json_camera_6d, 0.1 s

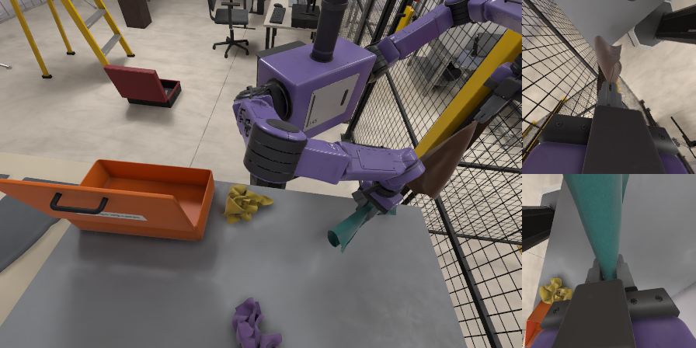R 313 112 716, -5 62 78, 56 67 -49, 27. L 591 -153 635, -5 62 78, -56 -66 49, 2. Base. Camera 1657, 4 -62 -78
{"right": {"position": [0.313, 0.112, 0.716], "rotation": [0.828, -0.413, 0.380, 0.559, 0.665, -0.495], "gripper": 0.027}, "left": {"position": [0.591, -0.153, 0.635], "rotation": [-0.826, 0.414, -0.382, -0.561, -0.665, 0.493], "gripper": 0.002}, "base": [0.000, 0.000, 0.000]}

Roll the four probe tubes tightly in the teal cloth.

{"right": {"position": [0.313, 0.112, 0.715], "rotation": [0.828, -0.413, 0.380, 0.559, 0.665, -0.495], "gripper": 0.021}, "left": {"position": [0.591, -0.153, 0.635], "rotation": [-0.827, 0.413, -0.382, -0.560, -0.665, 0.494], "gripper": 0.000}, "base": [0.001, 0.000, -0.024]}
